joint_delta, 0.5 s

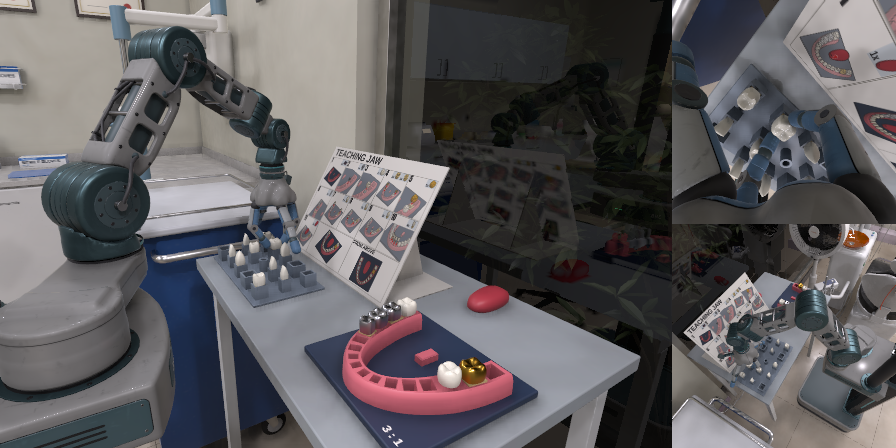R joints -72 42 28 98 0 54 118, 468 358 48, 0 0 -100, 3 -100 0, 160, tips 0 -126 136, 21 0 158, 0 125 137, -22 0 158. Torso joints 590. Base. Camera 142 -542 383, 46 83 -30, 87 -49 0

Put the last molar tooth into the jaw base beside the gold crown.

R513491444480500574486500i485500493m500501499r515500493 B500500500
